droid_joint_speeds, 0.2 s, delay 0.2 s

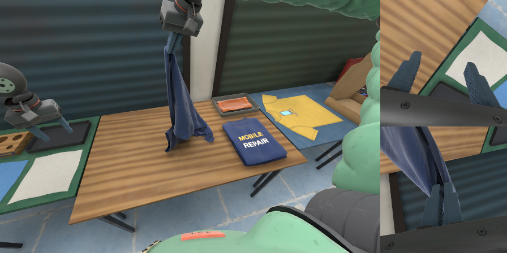R joints 120 49 -94 125 97 -69 69, 648 -81 1359, 40 33 -85, -23 94 25, 4. L joints 100 75 -95 130 -85 92 -105, 573 371 1131, 0 0 -100, -35 94 0, 61. Torso joints 747. Base. Head -14 46. Camera 140 -17 1507, 67 -17 -72, -25 -97 0

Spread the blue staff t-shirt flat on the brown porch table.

[0.00, -0.01, 0.00, 0.00, 0.00, 0.00, 0.01, 1.00, 0.00, 0.01, 0.00, 0.00, 0.00, 0.00, -0.01, 0.45, 0.000, 0.000, 0.000, 0.00, 0.00, 0.00]
